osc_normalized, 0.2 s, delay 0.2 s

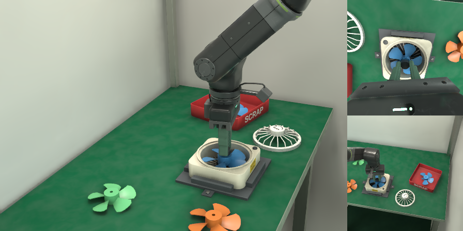R 529 -78 68, 0 0 -100, -17 98 0, 23. Camera 189 752 584, 45 -78 -43, -88 -47 -5

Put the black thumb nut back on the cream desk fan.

[0.000, 0.000, 0.000, 0.000, 0.000, 0.000, 0.31]
